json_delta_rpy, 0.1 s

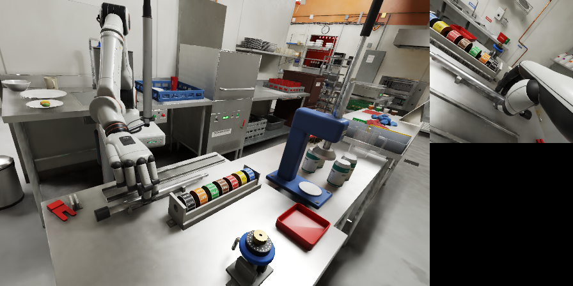R 686 -70 34, 33 5 -94, 93 15 34, 22, tips 22 45 177, 33 88 178, 9 88 178, -14 57 94, -30 55 84. Camera 1182 -205 448, -74 54 -41, 54 83 13

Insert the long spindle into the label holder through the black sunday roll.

{"arm": {"position": {"x": 0.4, "y": 0.0, "z": -0.9}, "grip": 0.02, "thumb": {"thumb_x": -1.0, "thumb_y": 2.4, "thumb_z": 0.0}, "index": {"index_x": 0.0, "index_y": -2.0, "index_z": 0.0}, "middle": {"middle_x": 0.0, "middle_y": -2.0, "middle_z": 0.0}}}
